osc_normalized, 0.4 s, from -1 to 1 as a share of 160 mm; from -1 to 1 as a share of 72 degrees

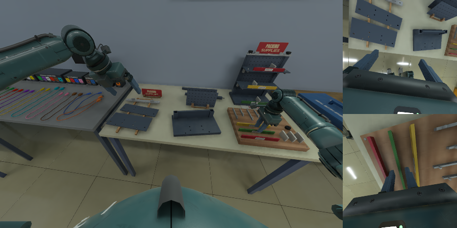R 539 -488 41, 0 0 -100, 99 -13 0, 28. L 530 188 279, 32 -25 -91, -21 -96 20, 110. Base. Head 0 42. Camera 113 0 528, 74 0 -67, 0 -100 0

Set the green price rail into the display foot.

[-0.005, 0.000, -0.119, 0.000, 0.000, 0.000, 0.50, 0.000, 0.000, 0.000, 0.000, 0.000, 0.000, -1.00, 0.000, 0.000, 0.000, 0.000, 0.000]
